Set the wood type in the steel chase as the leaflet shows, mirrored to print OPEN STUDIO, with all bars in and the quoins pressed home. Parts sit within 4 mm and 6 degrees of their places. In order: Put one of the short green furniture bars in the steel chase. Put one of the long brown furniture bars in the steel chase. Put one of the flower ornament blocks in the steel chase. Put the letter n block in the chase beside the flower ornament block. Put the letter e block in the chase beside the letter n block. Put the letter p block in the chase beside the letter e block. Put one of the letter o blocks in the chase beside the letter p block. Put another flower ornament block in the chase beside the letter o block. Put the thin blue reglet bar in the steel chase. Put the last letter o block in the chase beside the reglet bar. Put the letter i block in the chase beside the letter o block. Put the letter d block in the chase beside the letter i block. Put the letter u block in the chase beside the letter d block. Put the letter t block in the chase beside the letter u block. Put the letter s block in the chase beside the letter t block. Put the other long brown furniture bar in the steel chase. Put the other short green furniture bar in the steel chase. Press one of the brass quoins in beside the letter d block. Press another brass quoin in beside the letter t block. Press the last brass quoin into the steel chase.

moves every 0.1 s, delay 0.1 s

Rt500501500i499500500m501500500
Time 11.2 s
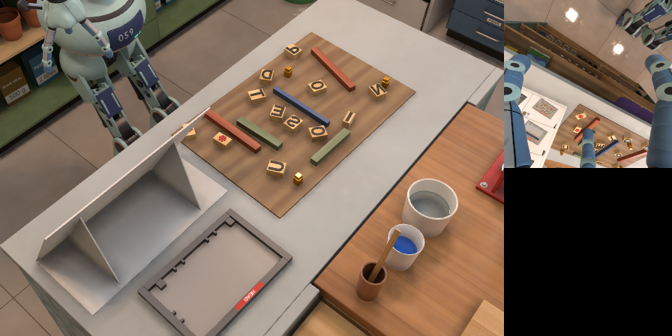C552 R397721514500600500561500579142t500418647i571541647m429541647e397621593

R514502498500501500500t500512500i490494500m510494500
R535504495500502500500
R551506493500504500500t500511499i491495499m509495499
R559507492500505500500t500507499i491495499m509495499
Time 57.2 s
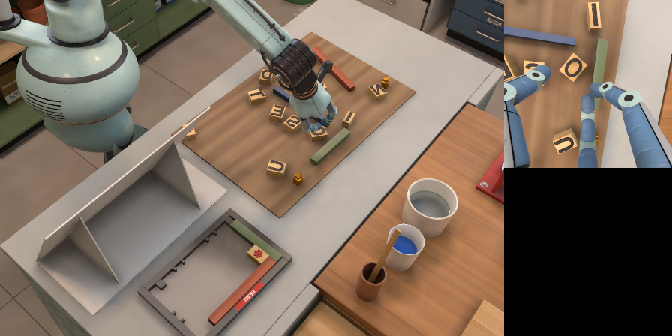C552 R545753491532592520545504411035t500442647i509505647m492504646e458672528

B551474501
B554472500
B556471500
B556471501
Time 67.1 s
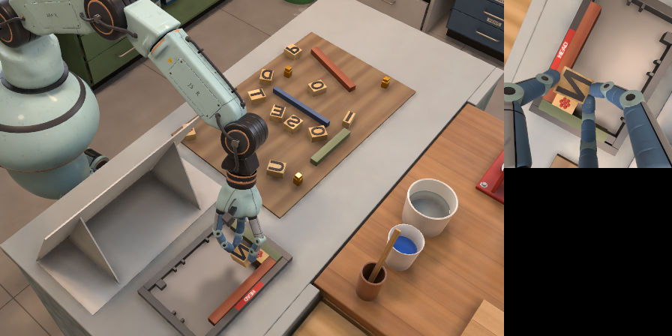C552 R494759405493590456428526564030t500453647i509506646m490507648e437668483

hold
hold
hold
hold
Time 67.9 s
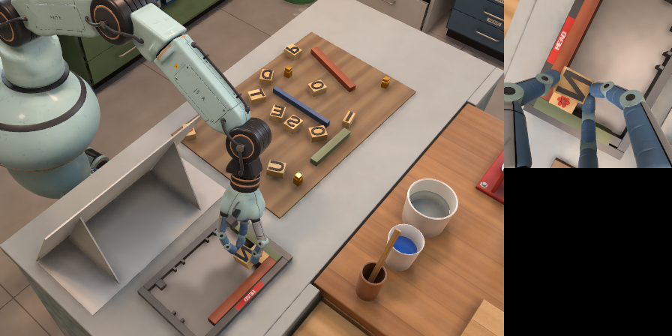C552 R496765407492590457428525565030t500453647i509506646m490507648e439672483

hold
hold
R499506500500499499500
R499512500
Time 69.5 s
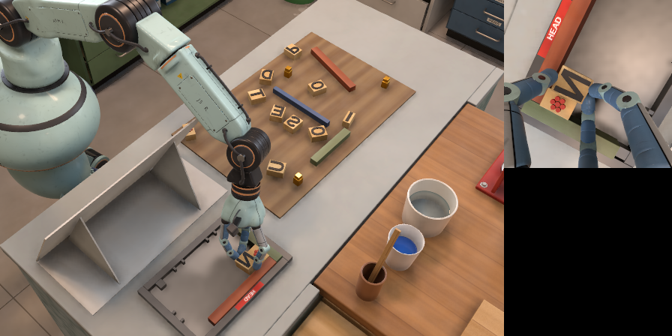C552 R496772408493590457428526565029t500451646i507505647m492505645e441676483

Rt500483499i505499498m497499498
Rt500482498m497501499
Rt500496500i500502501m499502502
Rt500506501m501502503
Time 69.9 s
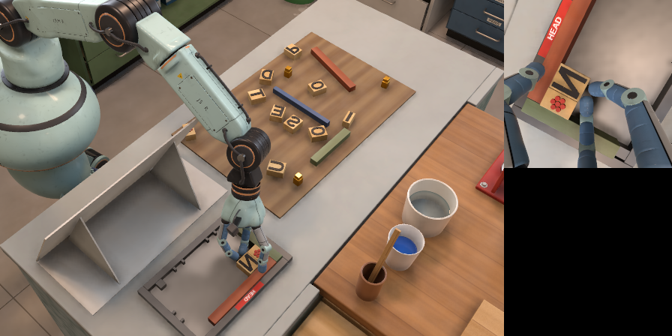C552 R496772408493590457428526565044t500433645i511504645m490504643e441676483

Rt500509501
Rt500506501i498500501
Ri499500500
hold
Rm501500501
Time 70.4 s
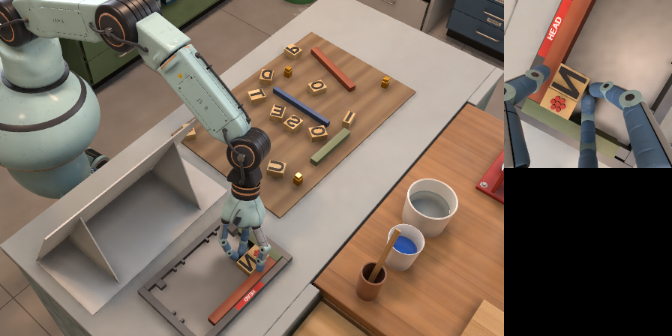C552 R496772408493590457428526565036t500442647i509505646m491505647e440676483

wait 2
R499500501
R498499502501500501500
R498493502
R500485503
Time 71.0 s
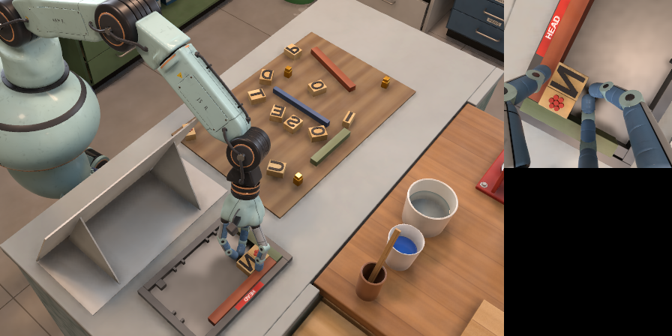C552 R496772408492590458428525565036t500442647i509505646m492505647e440676483

R502473510500501500500
R505464520501503500500
R509470535503507499500
R513482550504511499500
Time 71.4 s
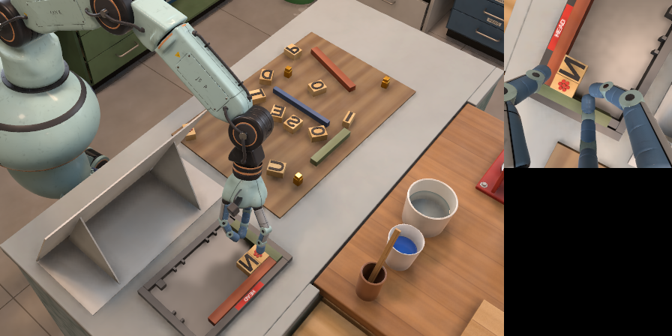C552 R497759415492591459431524568036t500442647i509505646m492505647e439668487

R515491556505515499500
R516495559507517498500
R515498558508518497500
R515498559508519497500
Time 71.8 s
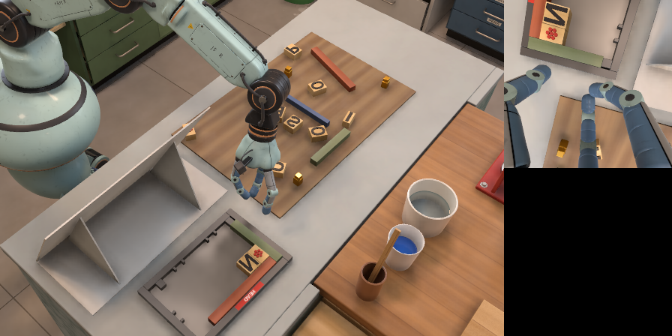C552 R503756440487594469448520583036t500442647i509505646m492505647e441663497

R515499558508520496500
R515500558507521495500
R515500558507521494500
R515500560507522494500
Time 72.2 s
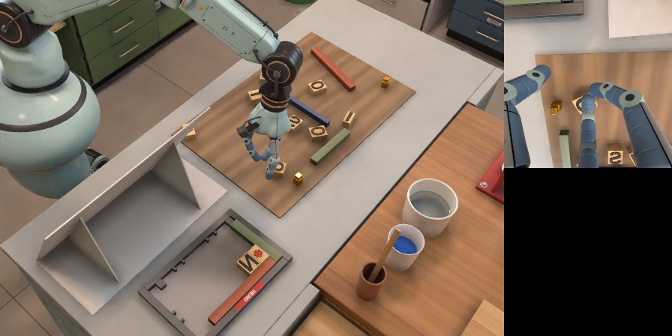C552 R509755466486598483477513596036t500442647i509505646m492505647e444662506

R514500558506521494500
R514500559506520493500
R514500559505518493500
R514500558504516494500
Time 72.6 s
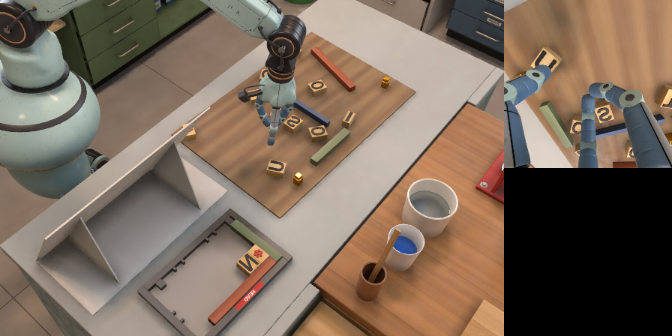C552 R515755492492600495508506599036t500442647i509505646m492505647e444658516

R514502558503515494500
R514504554503512495500
R511509542502507497500
R507514528501503499500
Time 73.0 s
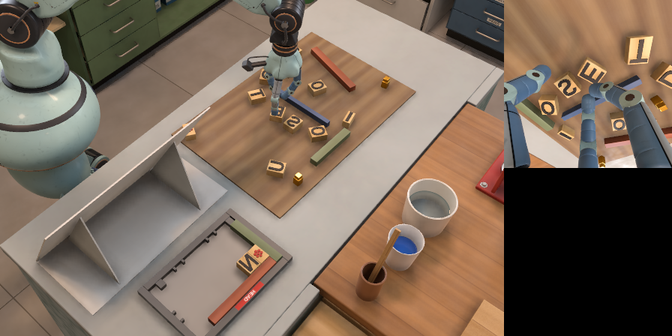C552 R521756517499600499528501596036t500442647i509505646m492505647e444656527

R504510514501501499500
R501503503
R499500500
hold
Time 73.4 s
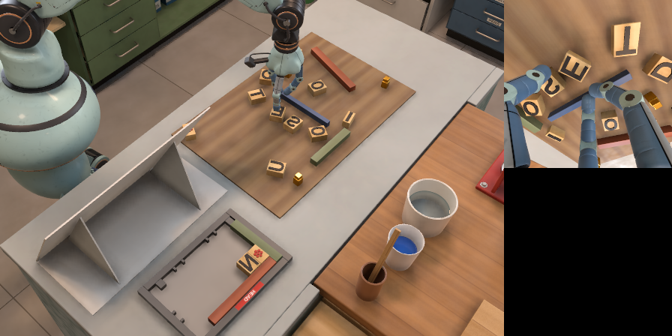C552 R522760522500600500530500595036t500442647i509505646m492505647e445658530

R500502500
R499513500
R498524501
R498527501
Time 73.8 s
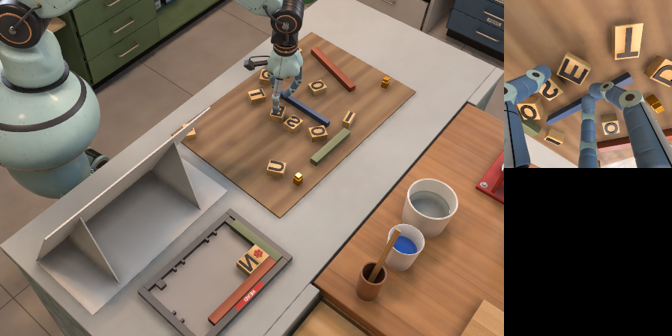C552 R522763522500600500530500595036t500442647i509505646m492505647e446659530

R500522501
R500512500
hold
hold
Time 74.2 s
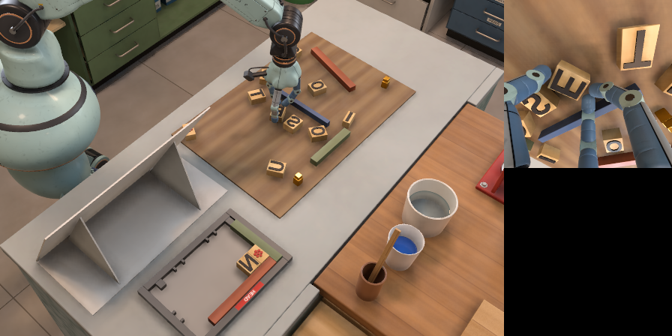C552 R522771522500600500530500595036t500442647i509505646m492505647e448663530

hold
Rt500511500
hold
hold
Rt500506499
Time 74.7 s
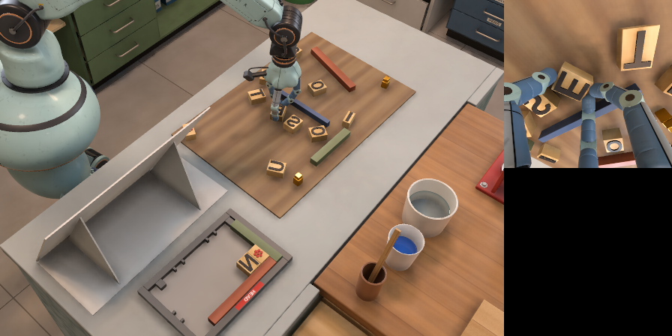C552 R521771522500600500530500595031t500450647i509506646m492506647e448663530

Rt500508499i499498500m499498499
Rt500510499m499497499
Rt500511498i499496500m499495498
Ri499494500m499494498
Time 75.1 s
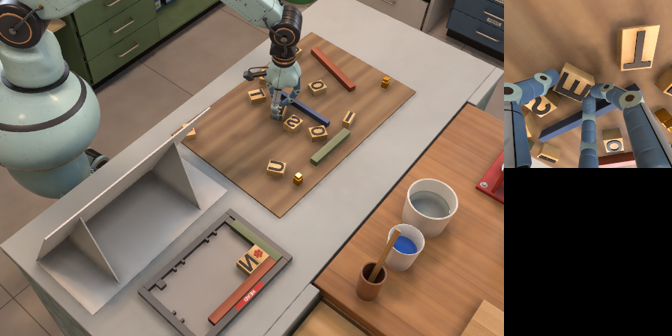C552 R521771522500600500530500595030t500453647i508507647m491507647e448663530

Rt500511498i500492499m500492498
hold
hold
R498481491500501500500
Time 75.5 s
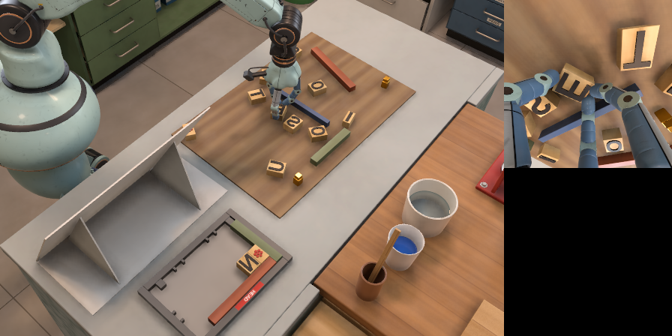C552 R521771522500600500530500595030t500453646i508506648m490506647e448663530

R496465479500504500500
R492468461501511499500
R489483448502518499500
R488491441502523499500
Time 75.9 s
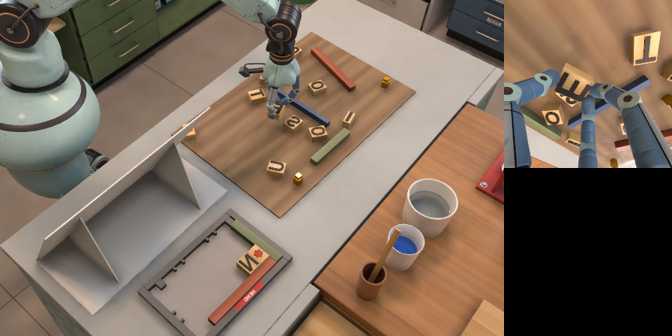C552 R519760510501600501541498591030t500453646i508506648m490506647e444657526

R488496440502525499500
R487498440502528499500
R487498440502531498500
R487498439502533497500
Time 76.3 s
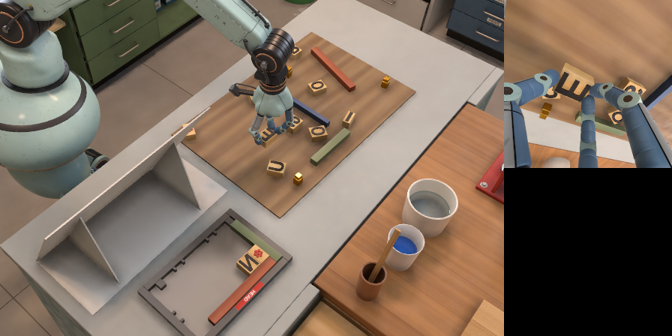C552 R514758483504600504573494568030t500453646i508506648m490506647e441655512

R487499440501533497500
R487500441501534497500
R487500441500534496500
R487499439500534496500
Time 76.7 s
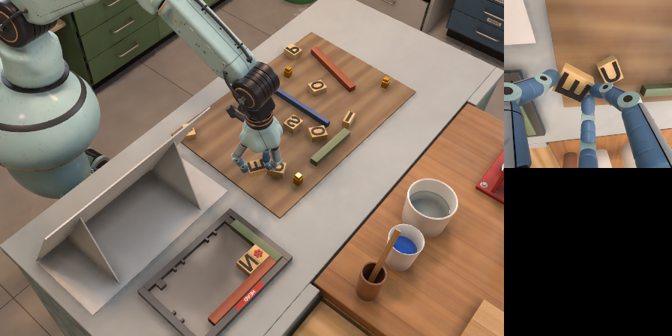C552 R509757457511599503597489522030t500453646i508506648m490506647e438656499

R488499441499533496500
R488500441499533496500
R487500440499532497500
R488500441498528497500
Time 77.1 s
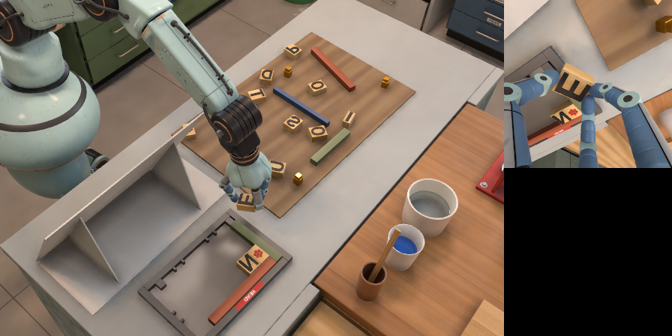C552 R504757430516599496595483473030t500453646i508506648m490506647e434660486

R488501440497526497500
R488503442498523498500
R488506444498520498500
R492512458498512498500
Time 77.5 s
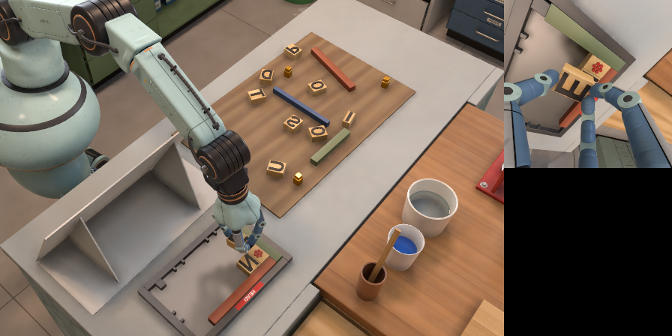C552 R499758404516598488578480440030t500453646i508506648m490506647e431671474

R495516473498505499500
R498512487
R500504496
hold
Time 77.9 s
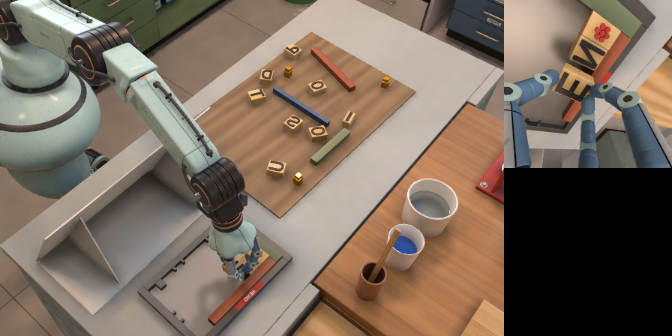C552 R497763394516598485572478434030t500453646i508506648m490506647e430683466

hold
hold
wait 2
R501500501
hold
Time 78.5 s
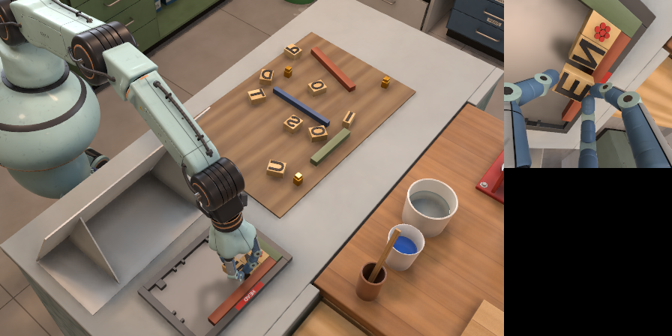C552 R497763394516597485572478435030t500453646i508506648m490506647e430683466

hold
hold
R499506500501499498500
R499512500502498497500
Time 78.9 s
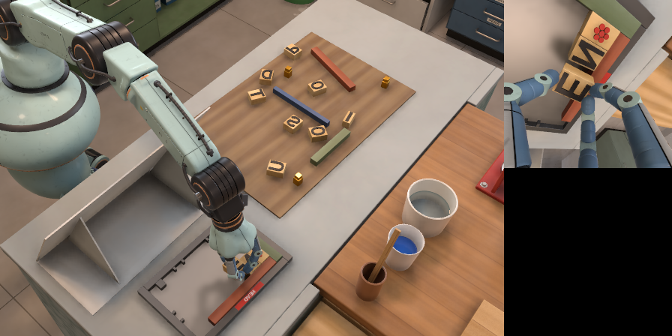C552 R497763394517597485572477435030t500453646i508506648m490506647e430683466

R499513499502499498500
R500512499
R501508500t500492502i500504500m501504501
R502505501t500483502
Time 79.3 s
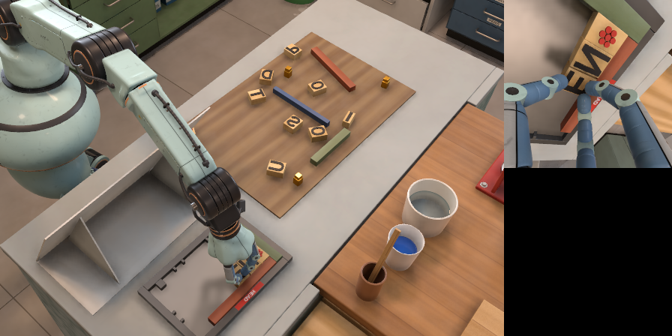C552 R497768394519597487573477435020t500464644i509499646m491499645e430685465

R503506501t500474502
Rt500484501
Rt500501500i502504501m499504502
R500500500t500510500i503505502m498506503
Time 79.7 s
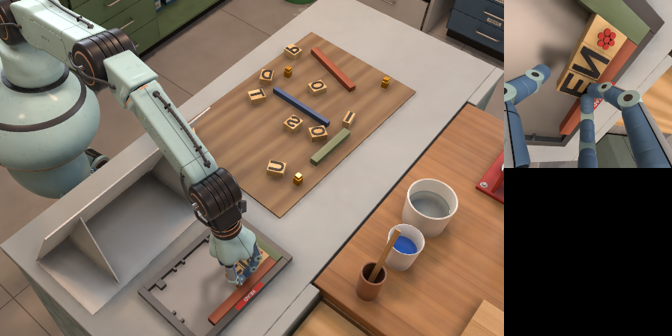C552 R498769394519597487573477435035t500441647i508504646m492503646e430686465

Rt500511500i504506502m498507504
Ri502501501m497506504
Ri499498500m499500501
R500500500i498497499m501496498
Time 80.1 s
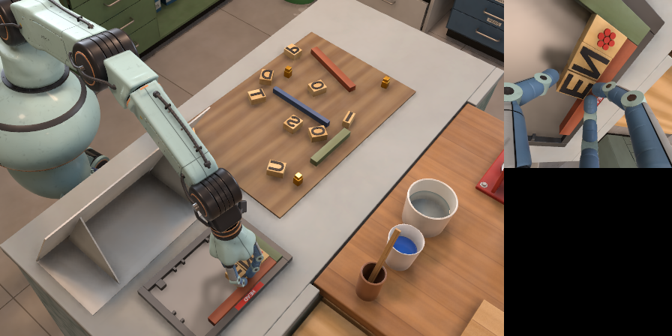C552 R498769394519597487573477435035t500452647i511508648m490510650e430686465

R500499500m502495497
R500497500i499498499
R500494500
R500492500
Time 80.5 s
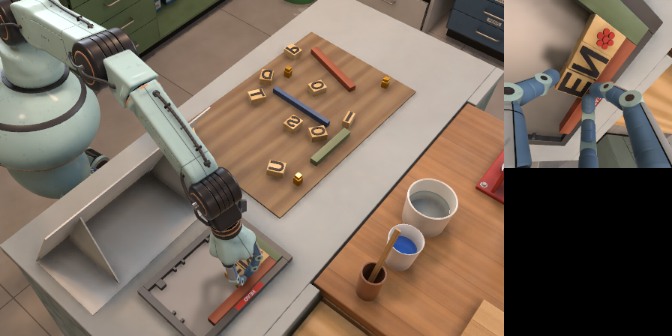C552 R498768394519597487573477435029t500453647i509505647m492505647e430686465

R501487504
R504477516
R508472530500500501500
R511479546
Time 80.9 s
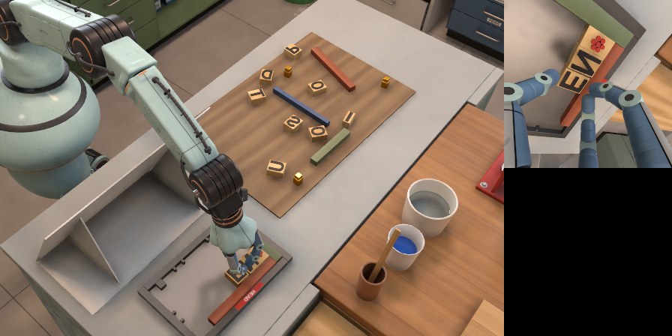C552 R499760398520597487573477435029t500453647i509505647m492505647e430680467

R513490556501501502500
R514496559502501502500
R514498559502501502500
R513499559502500502500
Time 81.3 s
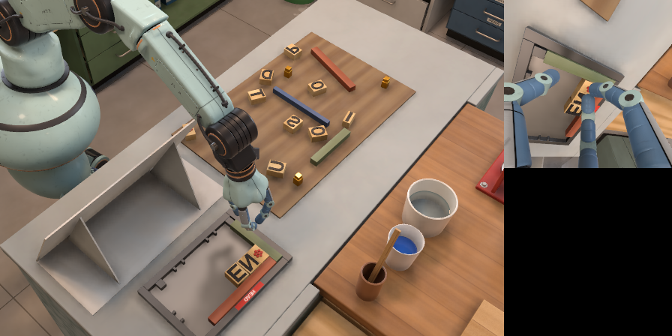C552 R504756423517598488572479434029t500453647i509505647m492505647e433664481

R513498558502500502500
R514499558502501502500
R515499559502501502500
R514499559502501503500
